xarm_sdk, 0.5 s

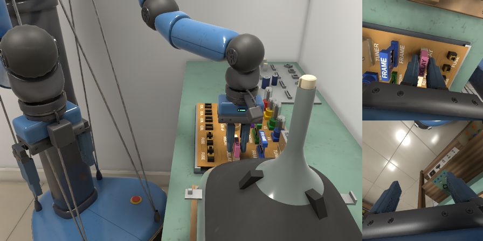R 358 -301 862, 0 0 -100, 14 99 0, 94. L 557 23 800, 0 0 -100, -86 -50 0, 20. Base. Camera 782 -547 1221, -48 72 -51, 84 55 -2
right.set_servo_cartesian([357.8, -301.2, 861.8, 179.8, -0.1, 171.7])
right.set_gripper_position(850)
left.set_servo_cartesian([556.8, 23.5, 800.3, 179.8, -0.1, -59.8])
left.set_gripper_position(183)
base.move(0.0, 0.0, 0.0)

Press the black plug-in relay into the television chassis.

right.set_servo_cartesian([357.2, -301.3, 861.6, 179.8, 0.0, 171.7])
left.set_servo_cartesian([556.4, 23.6, 810.8, 179.7, 0.0, -59.8])
left.set_gripper_position(196)
base.move(0.1, 0.0, 0.0)
